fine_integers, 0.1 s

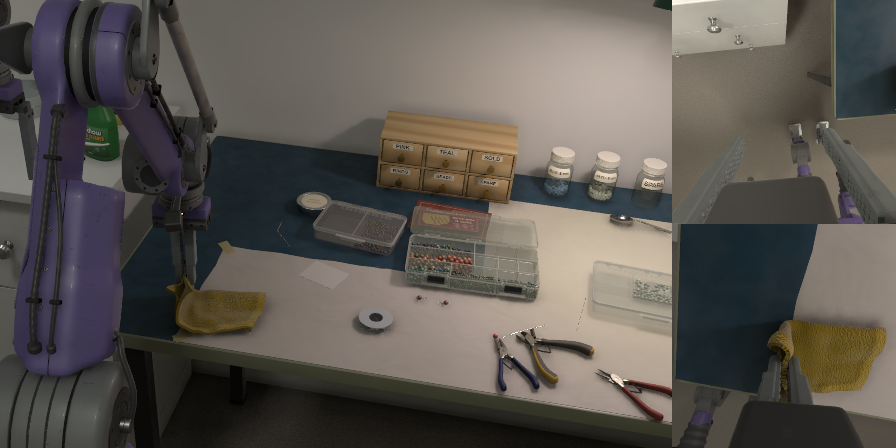R 447 -116 64, 0 0 -100, 12 -99 0, 6. L 427 151 230, 0 0 -100, 0 -100 0, 80. Camera -555 -506 838, 84 13 -53, 18 -98 5
44736,-11553,6393,31328,1927,-1,596,42697,15065,23024,-31416,3,-2,8000

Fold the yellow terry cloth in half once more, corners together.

44988,-13205,6685,32539,2001,-111,431,42693,15097,23016,-31416,0,-1,8000
